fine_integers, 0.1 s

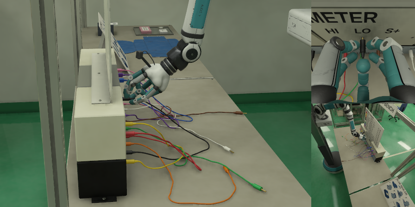R 630 -254 174, 77 0 -64, -52 -59 -62, 28, tips 0 -24 147, 23 -8 147, 12 17 146, 13 -17 93, -20 -6 146. Base. Camera 728 1259 716, -11 -93 -35, -99 12 0
63021,-25443,17378,-22702,11518,-10622,2840,0,-2443,14689,2325,-756,14716,1215,1685,14640,1277,-1715,9335,-1972,-643,14644,0,0,0

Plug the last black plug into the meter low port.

63021,-25455,17406,-22702,11517,-10626,2295,0,-2447,14688,2337,-752,14713,715,986,14440,1250,-1734,9368,-1072,-343,14444,2,4,1
